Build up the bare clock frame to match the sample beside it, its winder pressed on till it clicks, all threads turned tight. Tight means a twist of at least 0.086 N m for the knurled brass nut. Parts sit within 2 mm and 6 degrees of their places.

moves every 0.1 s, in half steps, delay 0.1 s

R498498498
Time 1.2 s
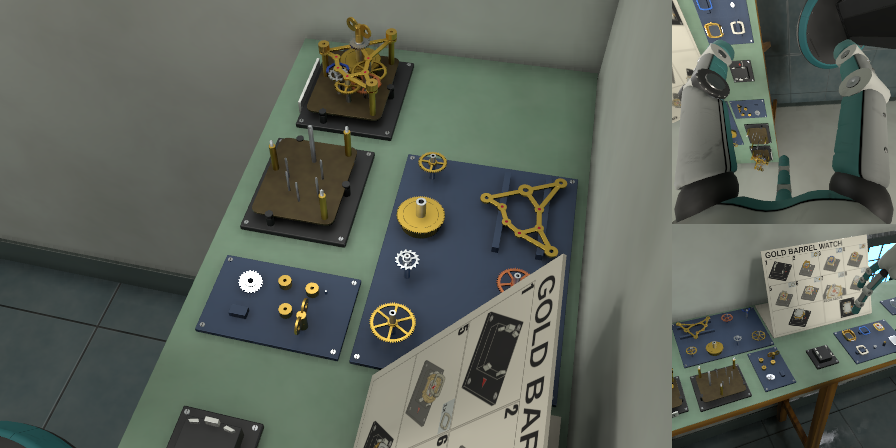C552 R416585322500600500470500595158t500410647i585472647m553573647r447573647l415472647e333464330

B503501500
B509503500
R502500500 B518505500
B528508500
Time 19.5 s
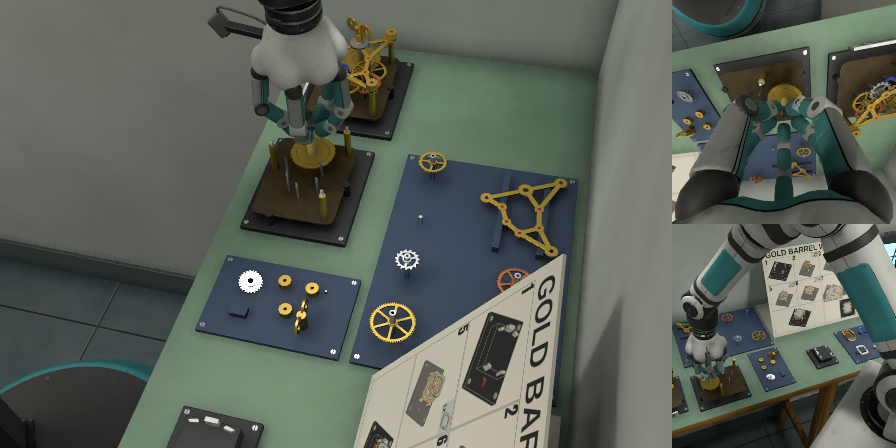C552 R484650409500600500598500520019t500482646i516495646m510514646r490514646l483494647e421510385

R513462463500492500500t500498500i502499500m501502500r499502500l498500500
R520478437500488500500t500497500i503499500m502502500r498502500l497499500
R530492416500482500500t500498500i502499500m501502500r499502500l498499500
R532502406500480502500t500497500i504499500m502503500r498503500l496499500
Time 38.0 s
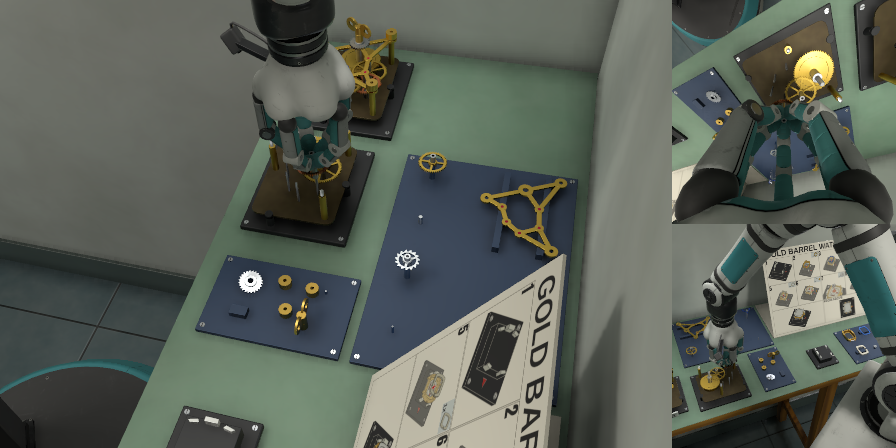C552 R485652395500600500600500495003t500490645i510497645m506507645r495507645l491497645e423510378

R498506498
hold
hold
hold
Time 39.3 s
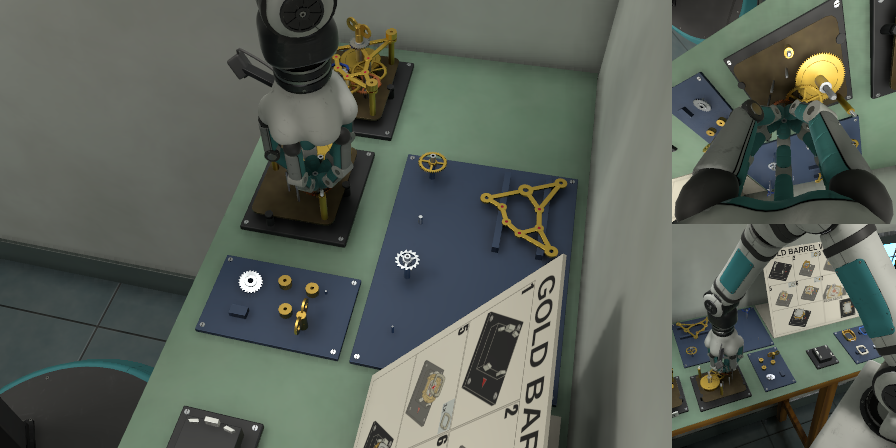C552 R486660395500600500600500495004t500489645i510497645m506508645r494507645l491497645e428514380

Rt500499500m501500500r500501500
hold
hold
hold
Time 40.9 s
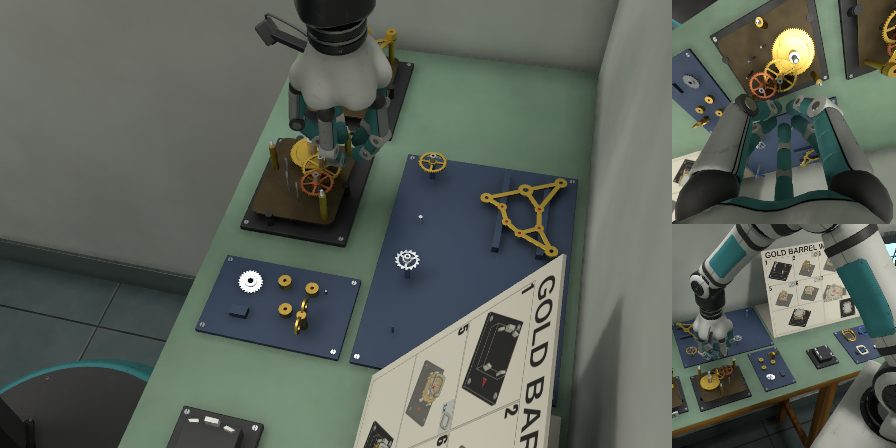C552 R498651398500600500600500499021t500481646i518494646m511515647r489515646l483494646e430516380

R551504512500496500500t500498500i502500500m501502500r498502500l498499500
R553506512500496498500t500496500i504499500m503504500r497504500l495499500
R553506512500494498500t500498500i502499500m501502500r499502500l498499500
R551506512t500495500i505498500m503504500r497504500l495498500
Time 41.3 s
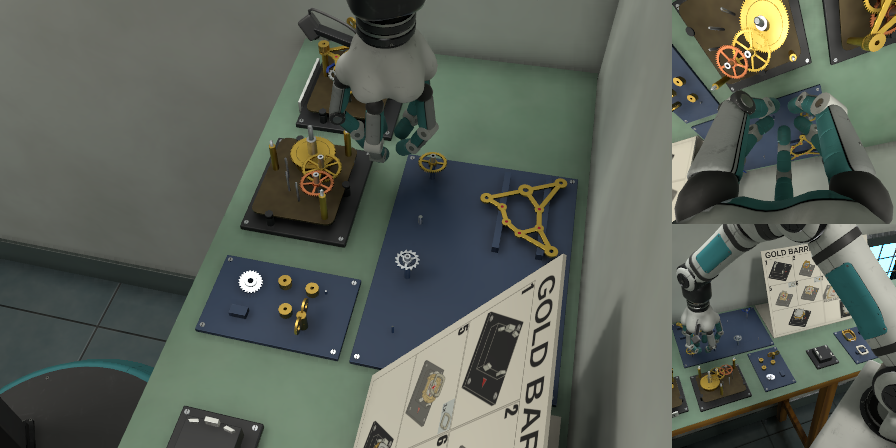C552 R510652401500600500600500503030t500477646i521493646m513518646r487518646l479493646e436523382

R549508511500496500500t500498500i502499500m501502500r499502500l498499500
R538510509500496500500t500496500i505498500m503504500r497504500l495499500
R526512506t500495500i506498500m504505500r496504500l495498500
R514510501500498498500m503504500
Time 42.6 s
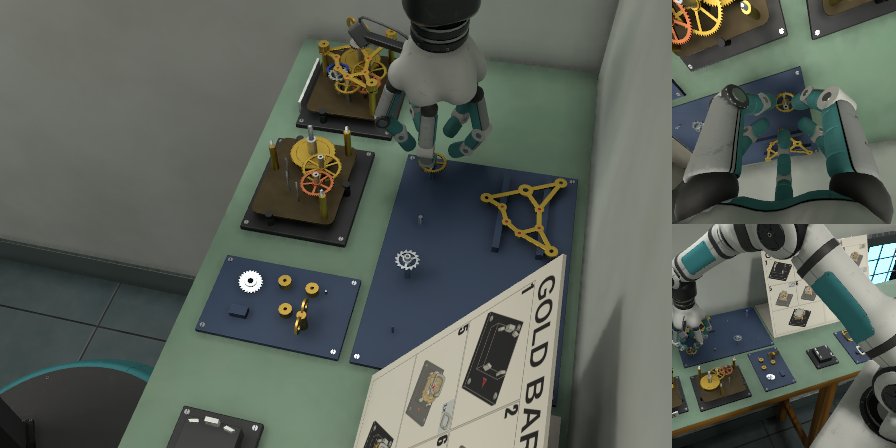C552 R521657405500600500600500506040t500472646i527491645m516522646r483523646l474491645e443532384

R498510502t500505500i496502500m498497500r503495500l504502500
R496512500t500505500i495502500m497496500r503496500l505502500
R498514498t500506500i494502500m497496500r504495500l506502500
R498514498m497496500r503496500
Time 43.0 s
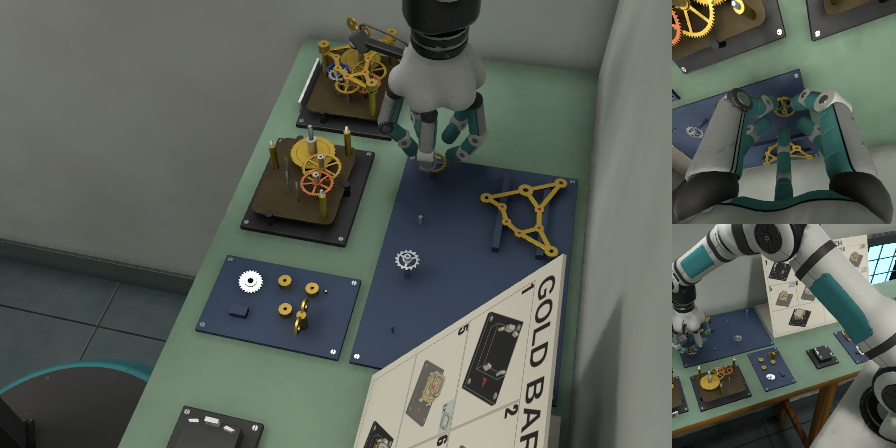C552 R521660405500600499600500506031t500477646i523493647m514519647r486519647l477493647e444534384

R498512498t500505500i495501500m497496500r503496500l505501500
R498510500t500504500i495502500m497496500r503496500l505501500
Rt500502499i496501498m498497498r503496498l504501498
R498500498t500510495i485505492m491487492r510487492l515505492
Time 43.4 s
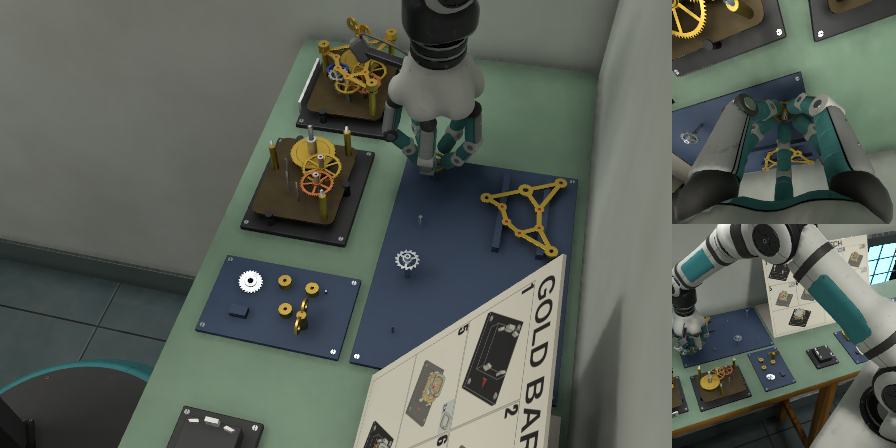C552 R521663405500600500600500506020t500483646i517494647m510515647r489514647l483494647e445536385

Rt500501499i498501499m499499499r501498499l502501499
Rt500506497i492503496m495493496r505493496l508503496
Rt500505498i493502496m496494496r504494496l508503496
Rt500510494i486505491m492488491r508488490l514505490
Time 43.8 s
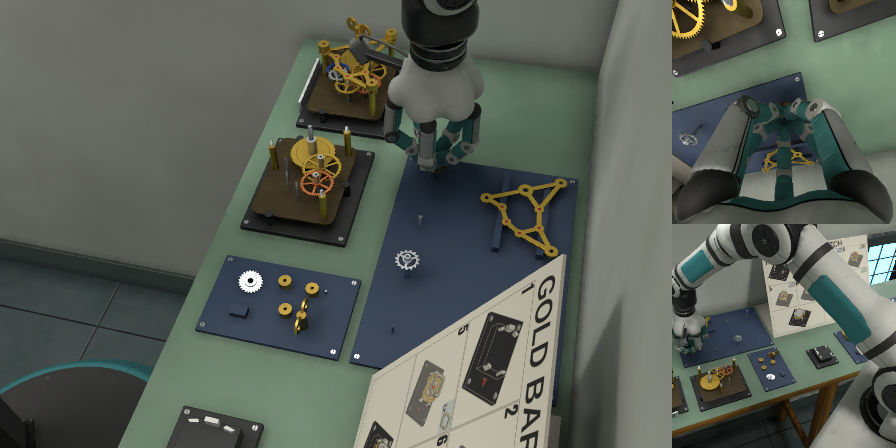C552 R521663405500600500600500506006t500487644i510497643m506509643r495509643l490496643e445536384

Rt500497503i507498504m504504504r496503503l494498503
R498500498t500493504i507498504m505507505l493499504
Rt500497501i502500501m502503502r500501501l498500502
Rt500503498i495502498m498497498r503497498l504502498
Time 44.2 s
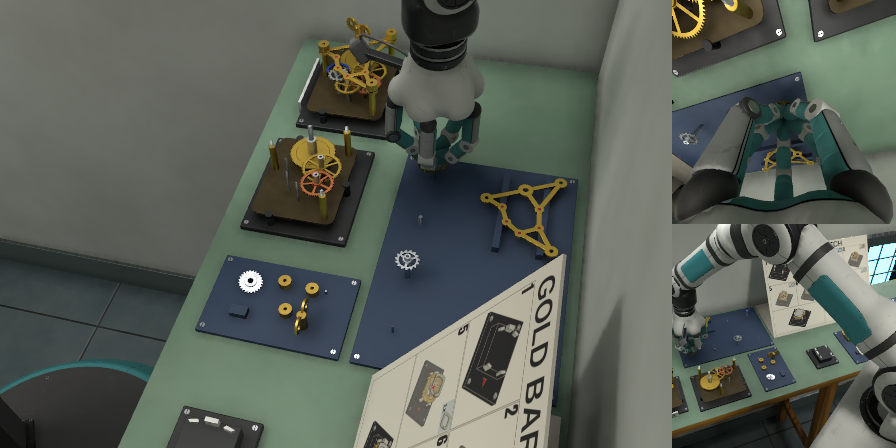C552 R521663405500600500600500506011t500485646i513496645m508511645r492510645l488496645e445536384

Rl505502498
Rt500499502i502499502m501501502r499501502l498500502
Rt500501503i500500503m500500503r500500503l500500503
Rt500502502i504499502m500500502r497504502l501500502
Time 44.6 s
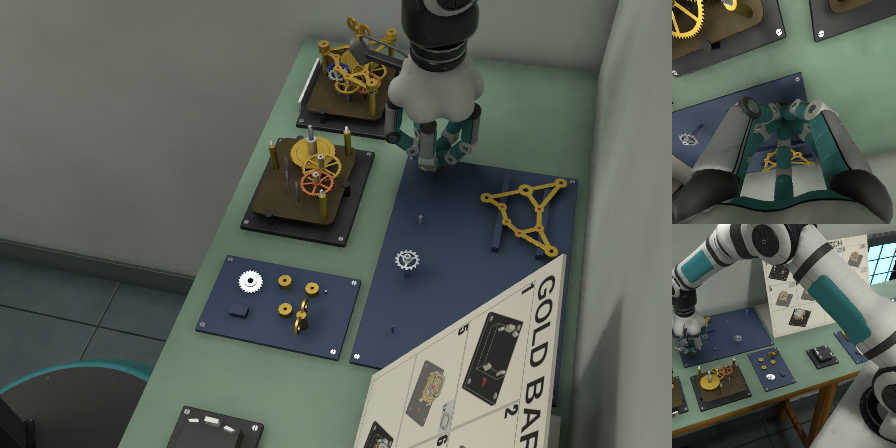C552 R521663405500600500600500506009t500487646i512496645m507510645r493509645l489497645e445536384

Rt500501500i499500500m499500500r501500500l501500500
Rt500505497i493502496m496494496r505494496l507502496
Rt500502499i497501500m498498500r502497500l502500500
Rt500503499i498501499m498498499r501498499l504501499
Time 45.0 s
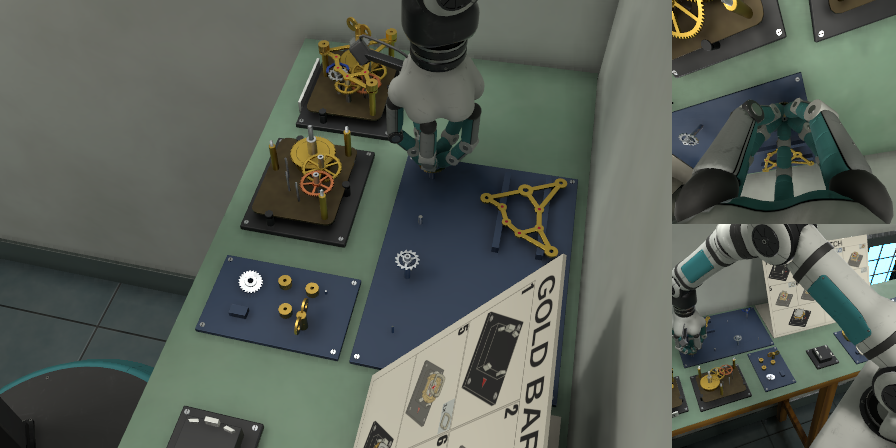C552 R521663405500600500600500506006t500489646i511496646m507509646r494509646l490497646e445536384

Rt500503499i496501498m497497498r501498498l505502497
Rt500505498i494502496m496494496r503496496l507502495
hold
R498496498m496495496
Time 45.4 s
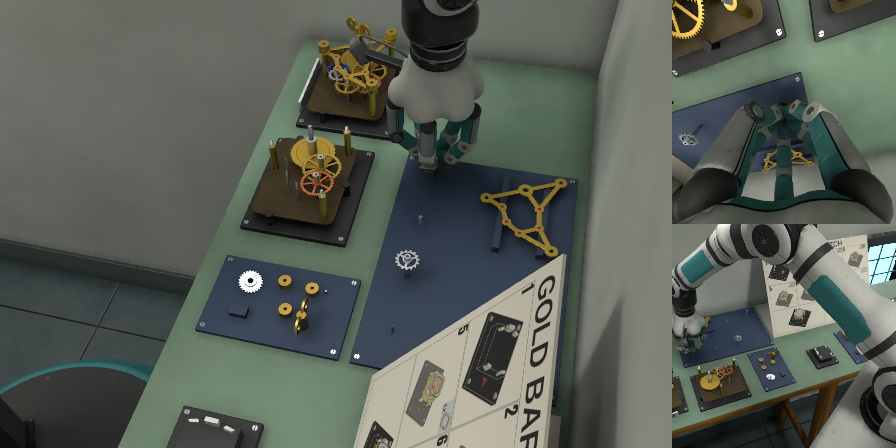C552 R521663405500600500600500506003t500491646i510497645m506508646r495508645l491497645e445536384

R498492498t500503498l506502497
R500486498
R500480498
R496476498
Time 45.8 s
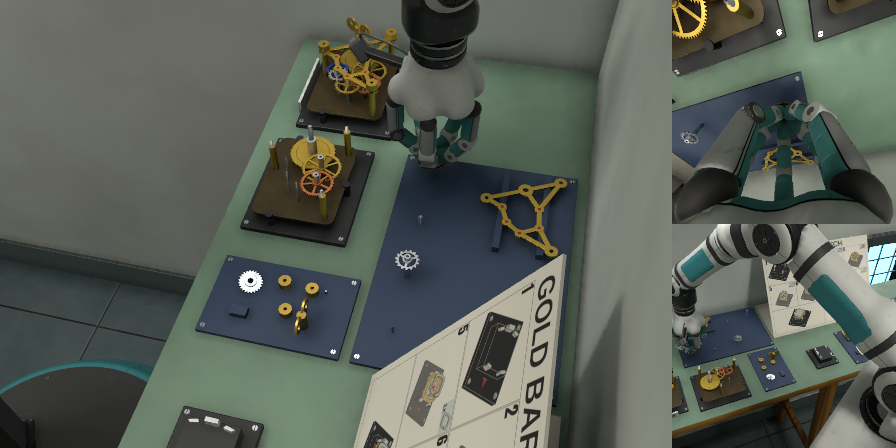C552 R521662405500600500600500506003t500491646i510497645m506508645r495508645l491497646e444534384

R490476497
R478474493
R459470487
R437468480
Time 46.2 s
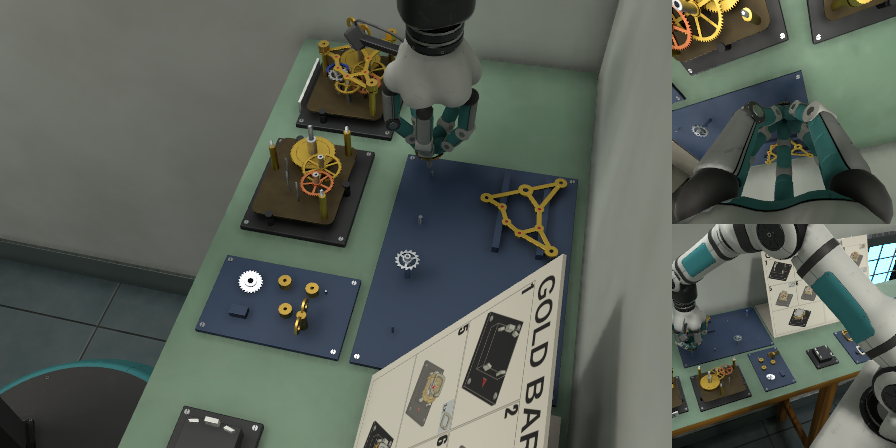C552 R518657404500600500600500506003t500491646i510497645m506508645r495508645l491497646e440528383

R418468474i496501497r502498498
R408470472
R406472472
R408478474500502502500
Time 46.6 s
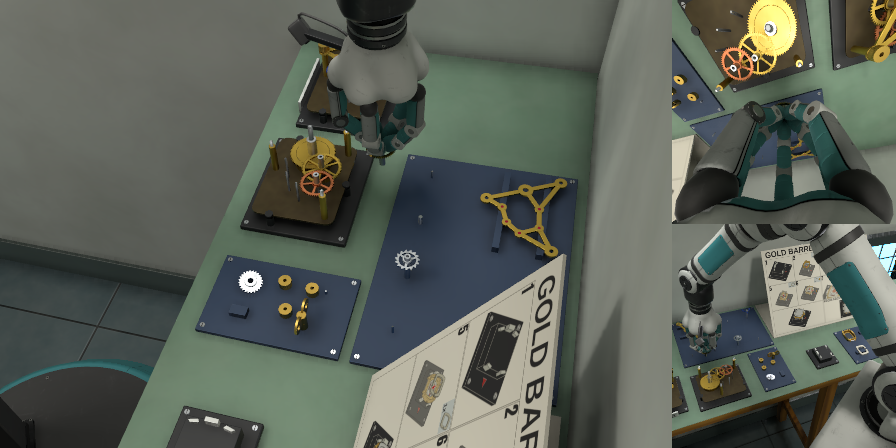C552 R500650399501600500600499506003t500491646i510497645m506508645r494508644l491497646e428514380

R412484474
R421494477
R443502482
R467508488
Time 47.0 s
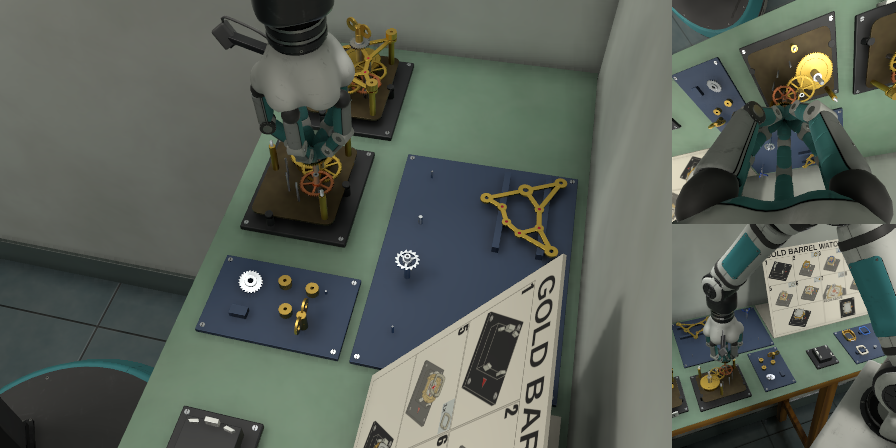C552 R482648394500600500600500506003t500491646i510497645m506508645r495508644l491497646e419506377

R484508493
hold
R498500498
Rt500504498i496501498r502498499l506503496
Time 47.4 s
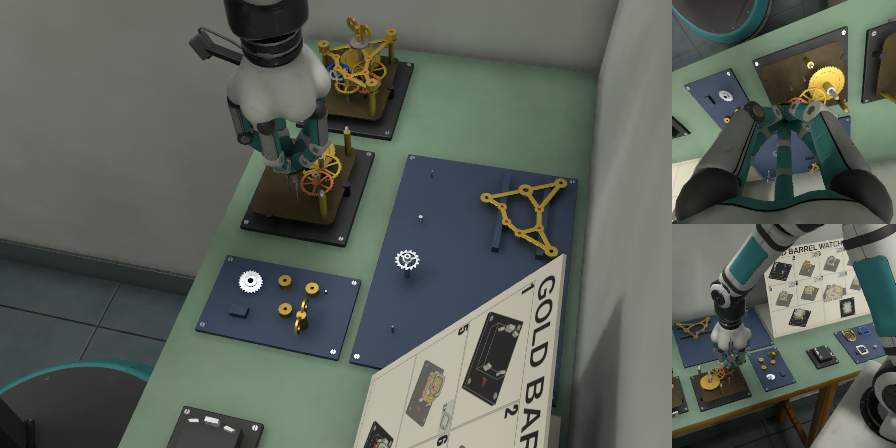C552 R479649393500600500600500505003t500491646i510497645m506508645r495508644l491497646e418506377

hold
hold
R500500500
R500504500
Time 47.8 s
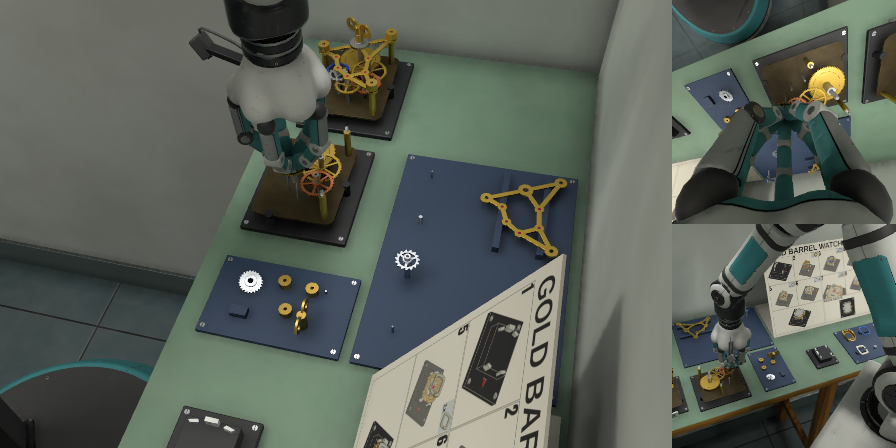C552 R479649393500600500600500505004t500491646i510497645m506508645r495508645l491498645e419506377

R500506500
R500508500
R498508498
R498506498
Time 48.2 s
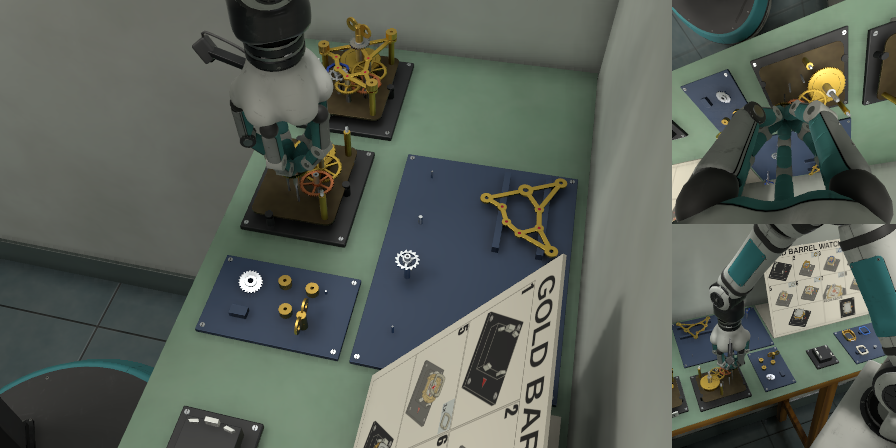C552 R479652393500600500600500505004t500491646i510497645m506508645r495508645l491498645e420508378

R498502498
Ri497502498m495494496r503498498l507501496
hold
hold
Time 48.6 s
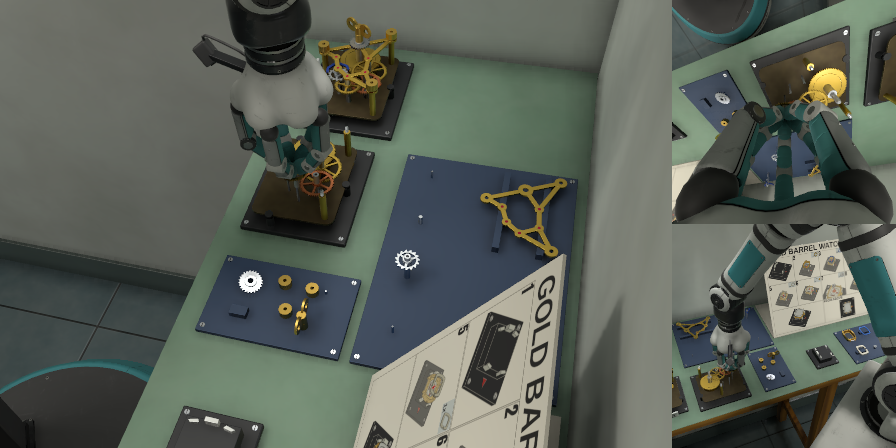C552 R479652393500600500600500505004t500491646i510498645m506508646r495509645l492498645e420508378

R498508498
R498518498
R498526498
R500528498
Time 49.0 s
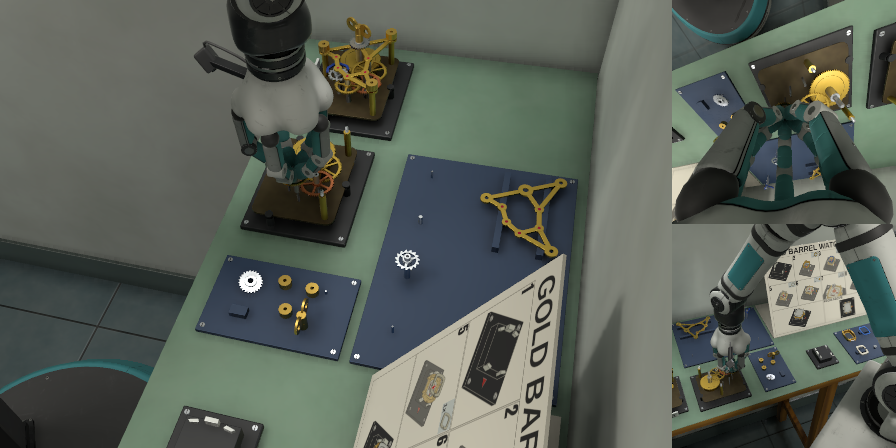C552 R479656393500600500600500505004t500491646i510498645m506508646r495509645l492498645e423510378

R498522498
R498510498t500503498i497501498m496495496r501498499l505502497
R498502498t500501500i499500500m499498499r500499500l502501499
Rt500499500i501500500m500501500r500501500l499500500
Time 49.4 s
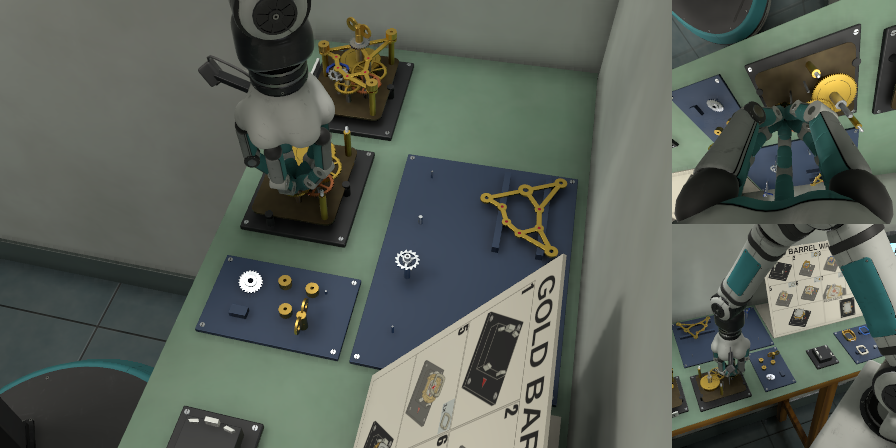C552 R479659393500600500600500505004t500491646i511497645m506509646r495509645l491498646e425511379

Rm500501500r500501500
Rt500499500i501500500m500501500r500501500l499499500
Rt500499500i501500500m501501500r499501500
Rt500499500l499499500
hold
Rt500498500i500499500l498499500
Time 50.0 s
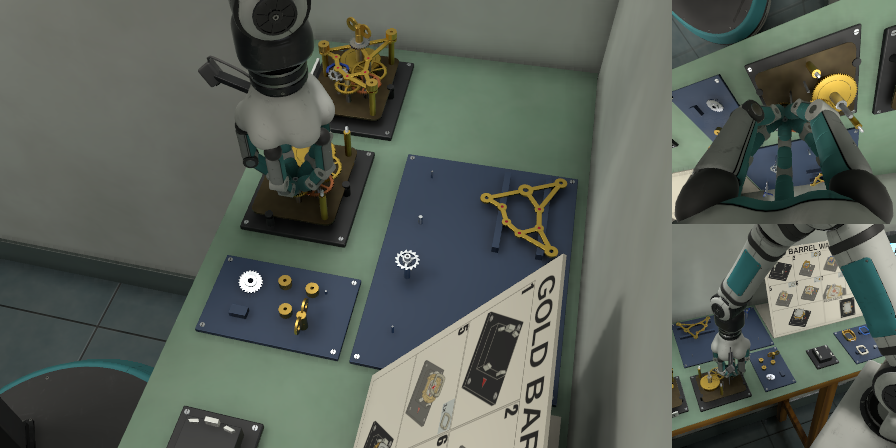C552 R479659393500600500600500505009t500489646i513497645m508511646r494511645l489497646e425511379

Rt500497500i500499501m501500500r499500501l498499500
Ri501499501m501501500r499501501
Rr499501501l499500501
R498496498
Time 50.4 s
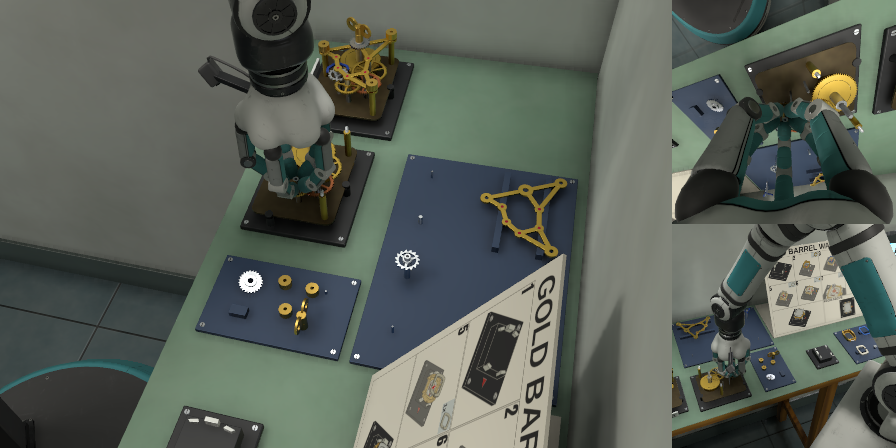C552 R479659393500600500600500505012t500486646i513496646m509511646r493511646l487496646e425511379

R498490498
R498478498
R498462498r499500500
R498458498
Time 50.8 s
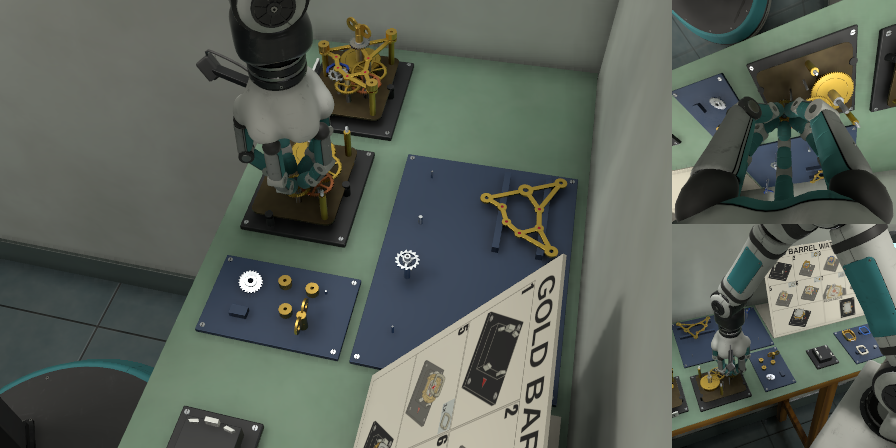C552 R479655393500600500600500505013t500486646i513496646m509512646r492511646l487496647e422509378

R498466498
R500478498
R500488500
hold
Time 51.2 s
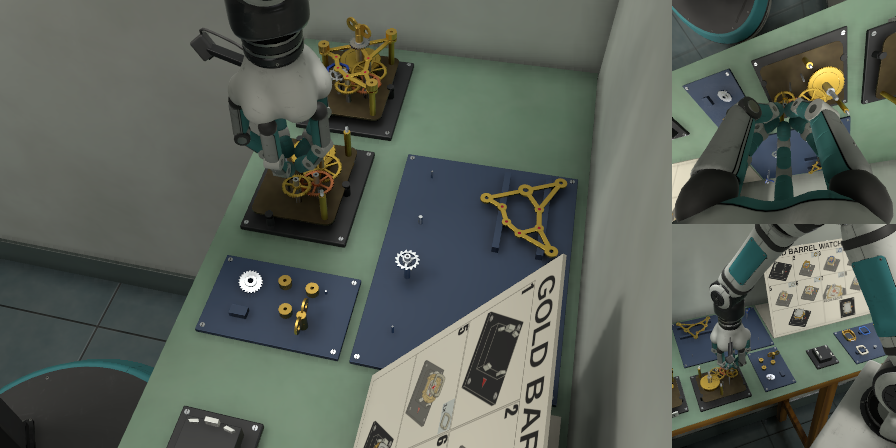C552 R479649393500600500600500505013t500486646i513496646m509512646r492511646l487496647e419507377

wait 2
Rt500497502i504498502m501502502r498503502l496498501
Rt500480507i524492507m511516506r489516506l473491507
Rt500454508i562480504m527537507r473538507l445482506
Rt500445503i581474489m535549502r465548502l417473487
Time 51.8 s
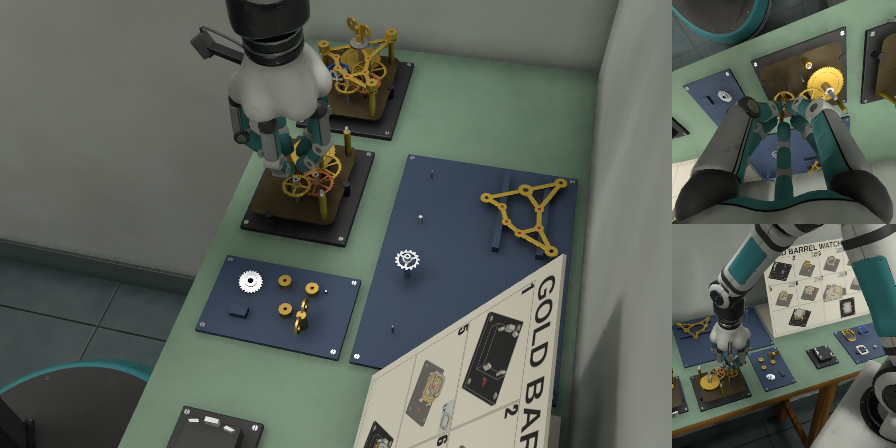C552 R479649394500600500600500505036t500473651i527491652m515520650r485520651l472491652e419507377

Rt500448494i569478480m533545495r468544495l430477479
Rt500466492i543486478m521529492r479529492l459487480
Rl481494487
Ri510497492m504505497l490497491
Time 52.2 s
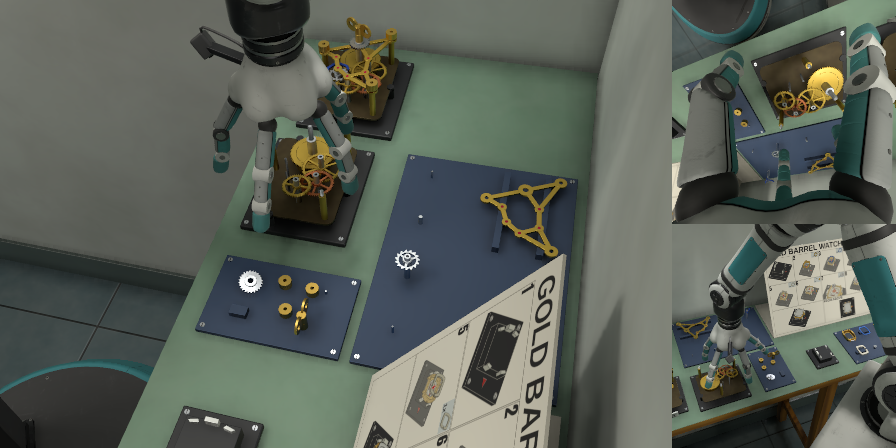C552 R479649394500600500600500505157t500412648i606466635m551570648r450569649l396466636e419507377

hold
R500498496t500504500m499498500r501498500
R505498492502504498500t500504501m499498501r501498501l498499499
R509496487502508498500t500512503i498500502m494492503r506491503l500500501
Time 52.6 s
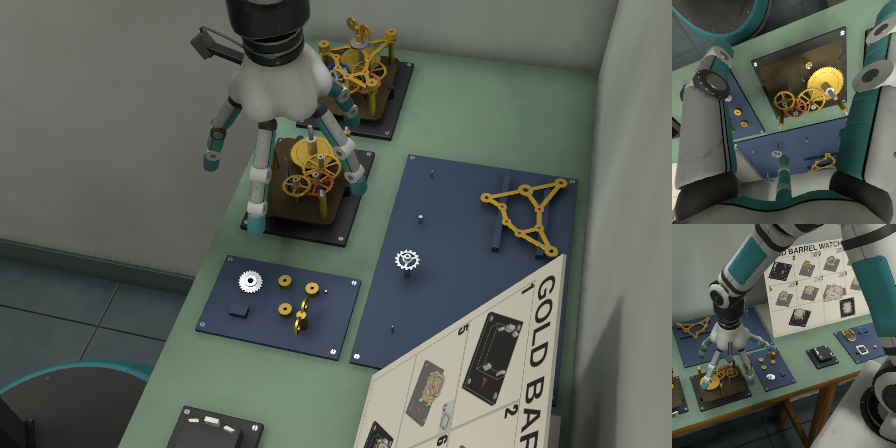C552 R480649393500600500600500505158t500412647i613464629m552571647r448571647l388464629e419507377

R515494481500510500500t500501499i500499500m499499499r501499499l499500500
R522496475500514500500t500501499i500500499m499499499r501499499
R524496474500516500500t500499498m500500498r500500498
R526494474500516500500t500505499m498498499r502498499
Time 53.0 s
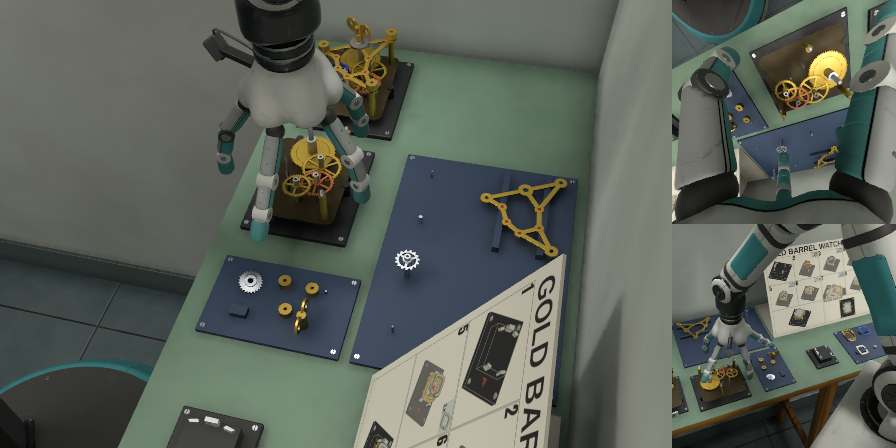C552 R484649389500600500600500496152t500416647i611464631m550568647r451568647l387464629e421507375

R526496474500516500500t500503499m498497499r502497499
R526496472500516500500t500504500m497496500r503496500
R524496472500516500500t500503500m497496500r503496500
R524496474500516500500t500505500m497496500r503496500
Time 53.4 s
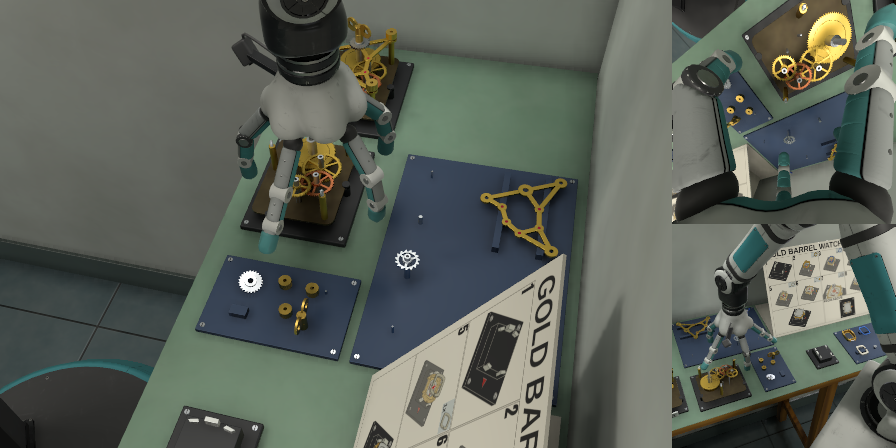C552 R490648384500600500599500484142t500421647i609465633m546564646r454564647l387464629e424509372

R524496474500516500500t500508500m497496500r503496500
R526496474498518498500t500509500m497496500r503496500
R526496472498518498500m497495500r503496500
R524494474500516500500t500506500m497496500r503496500
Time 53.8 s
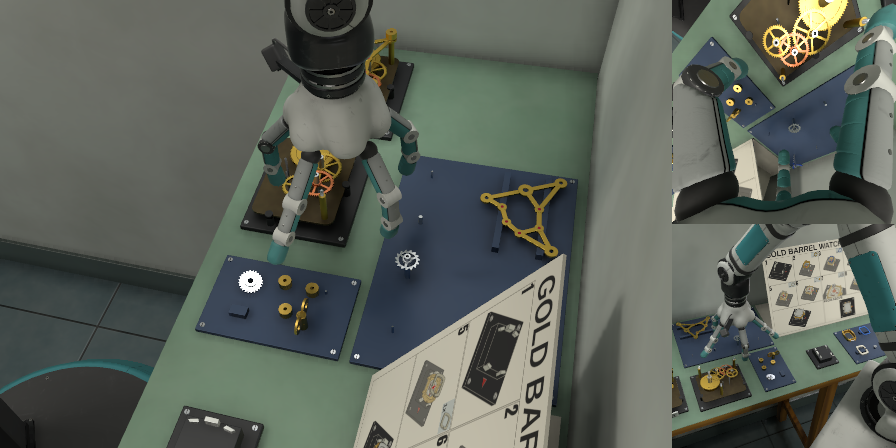C552 R496648378500600500596500471128t500430647i609465633m543559646r457559646l387464629e426511370

R526494474500516500500m497496500r503496500
R526496474500516500500t500506500m497496500r503496500
R524496474500516500500t500501500m497495500r503496500
R524496474500516500500t500501500m497495500r503496500
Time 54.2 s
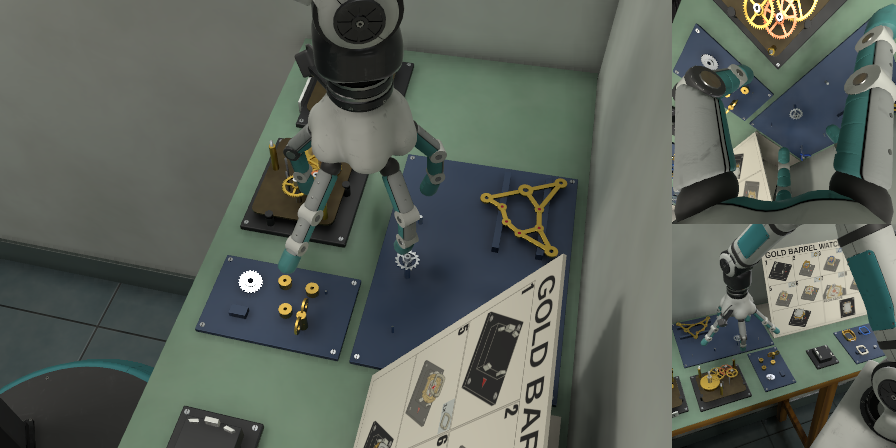C552 R501647373500600500591500459116t500437647i609465633m539554646r461554646l387464629e429513368

R524496474500516498500m497496500r503496500
R526496474500516498500t500504500m496496500r503496500
R526496474500516500500t500507500m496496500r503496500
R526496474500516500500t500509500m497496500r503496500
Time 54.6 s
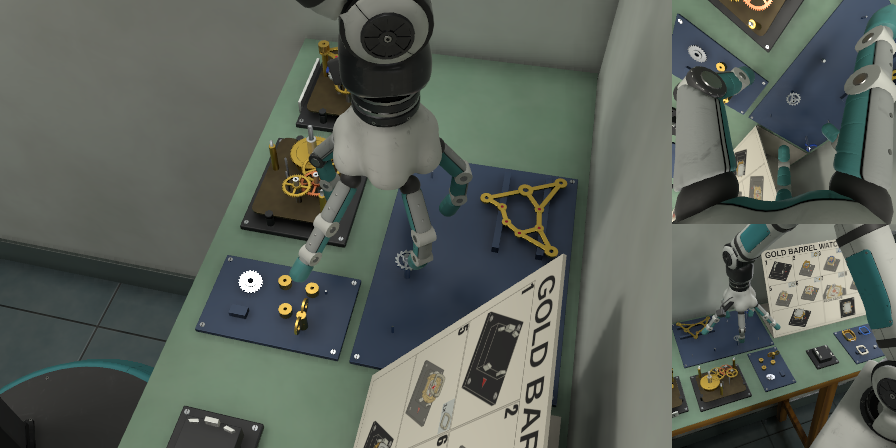C552 R507646367500600500586500448106t500438647i609465633m535549646r464549646l387464629e432516365

R526496474500516500500t500503500m497496500r503496500
R524494474500518500500t500503500m497496500r503496500
R524496474500518500500t500505500m497496500r503496500
R524496474500516498500t500505500m497496500r503496500
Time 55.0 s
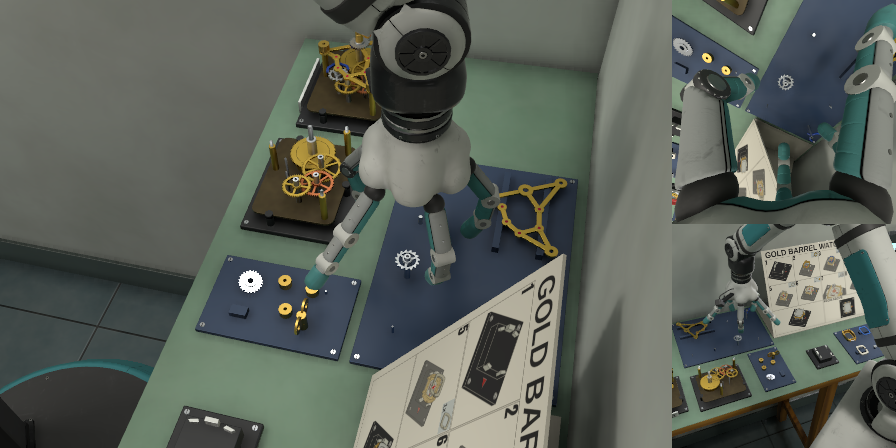C552 R513646362499600500578501438094t500445647i609465633m532544646r467545646l387464629e435519363

R526496474500516498500t500505500m497496500r503496500
R524494474500516500500t500505500m497496500r503496500
R524494474500516500500t500505500m497496500r503496500
R526496474498516500500t500505500m497496500r503496500
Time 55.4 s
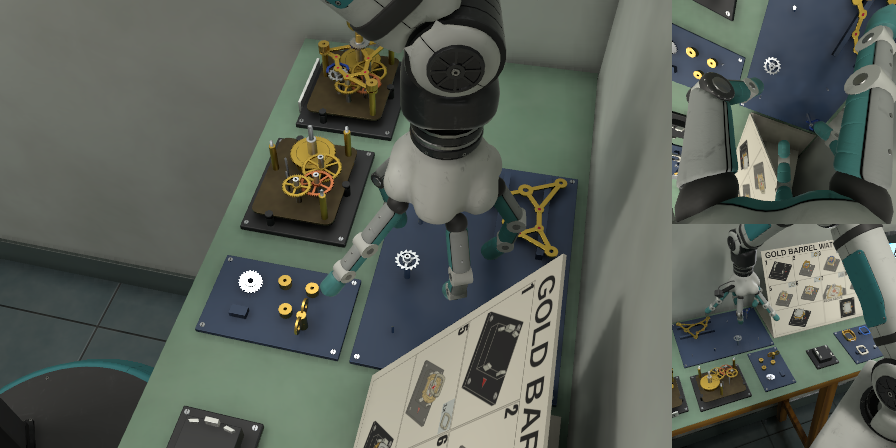C552 R519645356500600500570501428082t500452647i609465633m528540646r471540646l387464629e438522360

R526496474498516500500t500505500m497496500r503496500
R526496476500516498500t500505500m497496500r503496500
R524496476500516498500t500505500m497496500r503496500
R524496474500516500500t500505500m498496500r503496500
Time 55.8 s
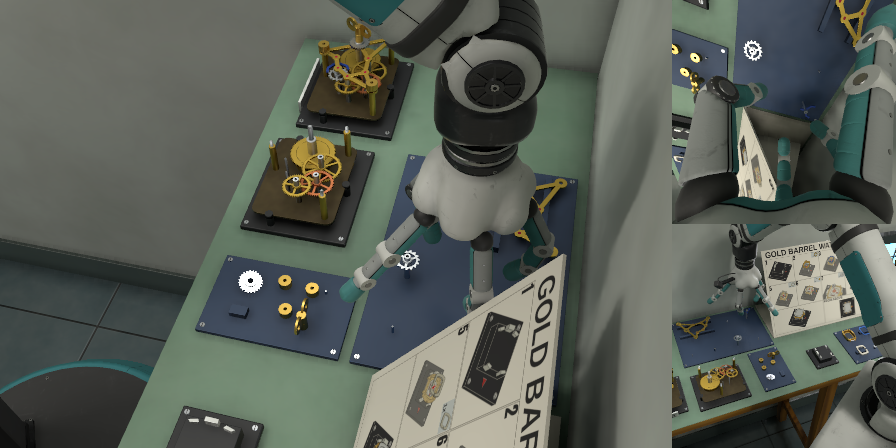C552 R525645351500600500560500420070t500458647i609465633m525535646r474536646l387464629e441526358

R524496474500516500500t500505500m498496500r503496500
R524494474500516500500t500505500m497496500r503496500
R524496476500516500500t500505500m497496500r503496500
R522498477500516498500t500505500m497496500r503496500
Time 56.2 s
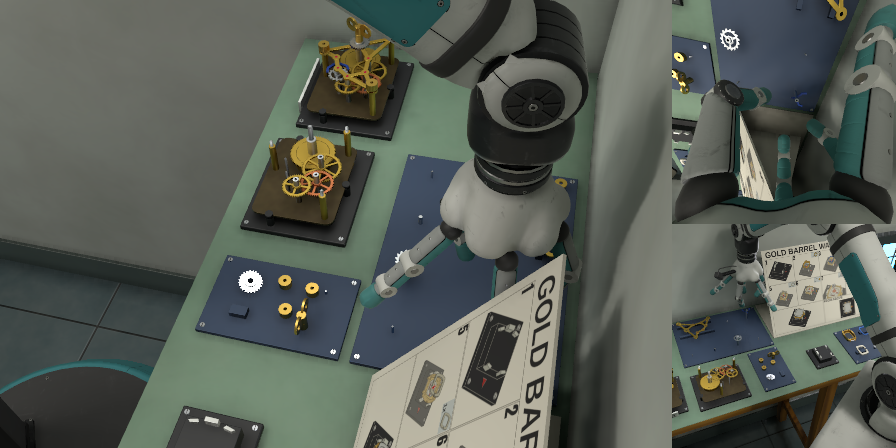C552 R531644345499600500550500414058t500464647i609465633m522530646r478531646l387464629e444531355

R515504481500512498500m497496500r503496500
R509508489500508500500r503496500
R504510494t500506498i503499497m497496499r503496499l501500501
R500506498t500512496i500500499m495493497r505493497l504501503
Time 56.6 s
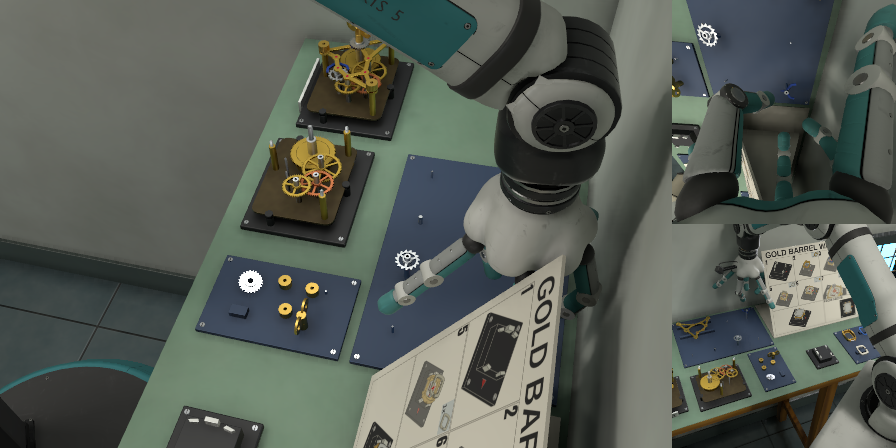C552 R534646342499600500543501410048t500469647i609465633m519526646r481526646l387464629e446534354

Rt500499500i502499498m500499500r500499500l500500499
Ri502499498l498499498
Rm502503502r498503502
hold
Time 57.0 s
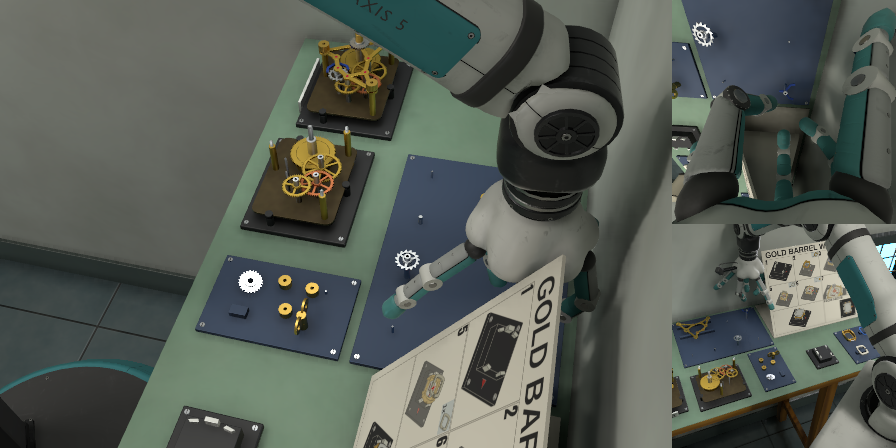C552 R534646341500600500543500410044t500470646i607465635m518524646r482524646l387463629e446534354

hold
hold
hold
R498498502
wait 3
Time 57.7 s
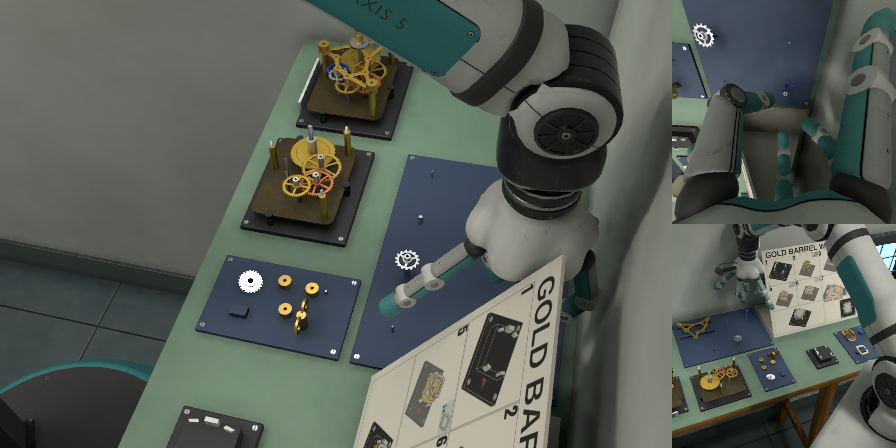C552 R535646342500600500543500410046t500469646i607465635m518525647r482525647l387463629e446534354

R498504500i506498494m499499500r501499500
R498510500t500505498i505498495m497496498r503496498l501500501
R500520502t500501501i506498495m499499500r501499500
R500526502t500503501m498497500r502497500
R500528500t500503501m498497501r502497501
